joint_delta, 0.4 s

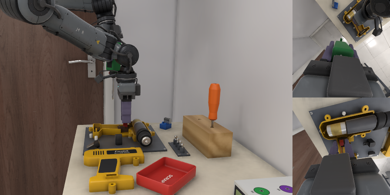R joints -14 -3 -47 82 40 -70 8, 223 10 51, 0 0 -100, 0 -100 0, 24. L joints -34 38 -11 138 -60 -58 48, 197 172 240, 20 -26 -95, -76 -65 1, 46. Torso joints 702. Base. Camera 126 -878 297, 18 96 -19, 98 -18 2

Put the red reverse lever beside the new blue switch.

R498491515480482519503500 L500501501501498500502491 B500500500
